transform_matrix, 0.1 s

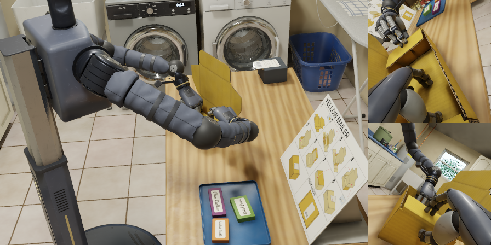R 498 -116 83, 2 65 -76, 2 76 66, 36, tips 15 17 124, 24 68 125, 6 69 125, -10 41 64, -21 39 58. L 493 53 17, 0 -1 -100, -8 100 -1, 59, tips 16 -9 124, 24 -83 125, 7 -84 125, -10 -40 65, -21 -39 59. Base. Camera -311 -1394 1084, 40 74 -55, 86 -51 -7
right matrix: -0.999 0.022 0.023 0.498 0.032 0.755 0.655 -0.116 -0.003 0.655 -0.755 0.083; gripper: 0.036; thumb: 0.015 0.017 0.124; index: 0.024 0.068 0.125; middle: 0.006 0.069 0.125; ring: -0.010 0.041 0.064; little: -0.021 0.039 0.058
left matrix: -0.997 -0.075 0.003 0.493 -0.075 0.997 -0.009 0.053 -0.003 -0.009 -1.000 0.017; gripper: 0.059; thumb: 0.016 -0.009 0.124; index: 0.024 -0.083 0.125; middle: 0.007 -0.084 0.125; ring: -0.010 -0.040 0.065; little: -0.021 -0.039 0.059
base: 0.000 0.000 0.000

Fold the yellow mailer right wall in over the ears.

right matrix: -1.000 0.025 0.020 0.500 0.032 0.759 0.651 -0.115 0.001 0.651 -0.759 0.081; gripper: 0.035; thumb: 0.016 0.018 0.124; middle: 0.006 0.068 0.125
left matrix: -0.997 -0.075 -0.006 0.491 -0.074 0.997 -0.016 0.057 0.007 -0.016 -1.000 0.001; gripper: 0.058; thumb: 0.015 -0.010 0.124; index: 0.023 -0.082 0.125; middle: 0.006 -0.083 0.125; ring: -0.010 -0.040 0.064
